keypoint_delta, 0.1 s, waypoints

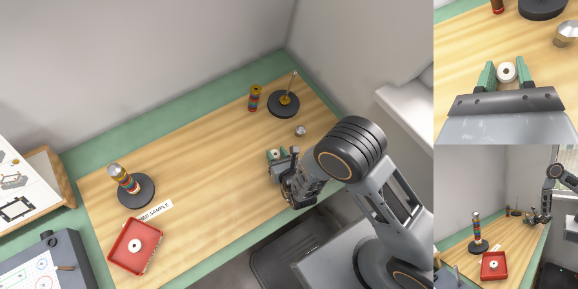R 191 880 369, -25 39 89, 96 -1 27, 38. Base. Camera 1717, -1 91 42, 100 1 0

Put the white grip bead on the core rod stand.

R493437528535500515519500498 B501500500
